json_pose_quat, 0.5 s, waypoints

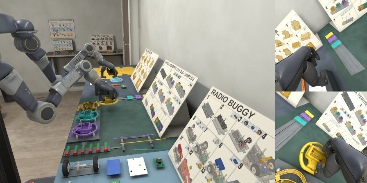R 491 94 58, 2 0 -100, 100 0 2, 22, tips 17 21 107, 17 71 107, 6 46 62, -10 43 55, -22 42 51. L 506 334 123, 0 0 -100, -100 1 0, 24, tips 16 -20 106, 16 -74 107, 6 -44 74, -10 -40 66, -22 -39 60. Base. Camera 492 -911 473, 15 93 -34, 99 -17 -2
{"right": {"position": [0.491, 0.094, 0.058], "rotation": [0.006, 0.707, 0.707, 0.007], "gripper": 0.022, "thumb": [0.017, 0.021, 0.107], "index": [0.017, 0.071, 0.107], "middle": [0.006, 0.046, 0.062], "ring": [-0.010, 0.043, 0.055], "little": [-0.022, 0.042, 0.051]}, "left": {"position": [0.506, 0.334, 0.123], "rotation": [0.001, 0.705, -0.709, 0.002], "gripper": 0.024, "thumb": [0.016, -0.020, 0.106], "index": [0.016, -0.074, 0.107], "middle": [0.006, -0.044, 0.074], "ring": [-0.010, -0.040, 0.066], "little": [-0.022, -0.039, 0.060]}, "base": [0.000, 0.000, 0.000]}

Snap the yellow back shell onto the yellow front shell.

{"right": {"position": [0.474, 0.123, 0.059], "rotation": [0.005, 0.703, 0.711, 0.006], "gripper": 0.007, "thumb": [0.017, 0.031, 0.104], "index": [0.018, 0.062, 0.104], "ring": [-0.010, 0.043, 0.056], "little": [-0.021, 0.042, 0.051]}, "left": {"ring": [-0.010, -0.040, 0.065]}}
